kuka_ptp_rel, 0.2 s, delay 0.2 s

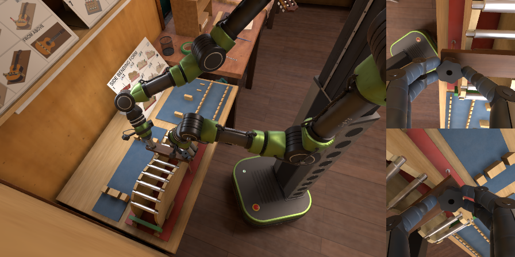R joints -10 44 37 36 -91 73, 671 -57 1022, 3 -5 -100, 43 -90 5, 34, tips 0 -29 145, 12 22 146, -12 22 146. L joints -21 6 96 9 -67 166, 523 34 1022, -5 3 -100, 82 -57 -6, 30, tips 0 25 146, 12 -23 147, -12 -23 147. Torso joints 841. Base. Camera 483 480 1846, -1 -56 -83, -98 17 -10

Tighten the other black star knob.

R: PTP_REL {A1 -0.67, A2 -5.01, A3 8.68, A4 -3.47, A5 10.70, A6 22.03}
R: GRIP(11.2)
R: SET_thumb({thumb_x 0.0, thumb_y 0.5, thumb_z 1.1})
R: SET_index({index_x 0.0, index_y -2.4, index_z -0.3})
R: SET_middle({middle_x 0.0, middle_y -1.3, middle_z -0.2})
L: PTP_REL {A1 1.89, A2 2.50, A3 -3.26, A4 10.20, A5 -10.27, A6 -22.92}
L: GRIP(12.4)
L: SET_thumb({thumb_x 0.0, thumb_y 6.7, thumb_z 3.0})
L: SET_index({index_x 0.0, index_y -2.6, index_z 1.6})
L: SET_middle({middle_x 0.0, middle_y -3.9, middle_z 1.7})
